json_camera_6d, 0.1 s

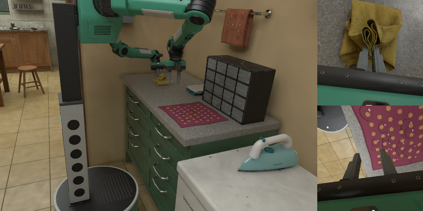R 84 -132 1354, -5 93 37, 94 -8 32, 40. L 14 -244 2009, 25 91 -34, -92 11 -38, 9. Base. Camera 1485, 5 -92 -38
{"right": {"position": [0.084, -0.132, 1.354], "rotation": [-0.327, -0.369, 0.870, 0.944, -0.077, 0.322], "gripper": 0.040}, "left": {"position": [0.014, -0.244, 2.009], "rotation": [0.305, -0.403, -0.863, -0.920, 0.111, -0.377], "gripper": 0.009}, "base": [0.000, 0.000, 0.000]}

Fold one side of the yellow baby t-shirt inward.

{"right": {"position": [0.083, -0.132, 1.353], "rotation": [-0.327, -0.371, 0.869, 0.943, -0.077, 0.322], "gripper": 0.040}, "left": {"position": [0.012, -0.244, 2.012], "rotation": [0.301, -0.408, -0.862, -0.920, 0.115, -0.375], "gripper": 0.011}, "base": [0.000, 0.000, 0.000]}
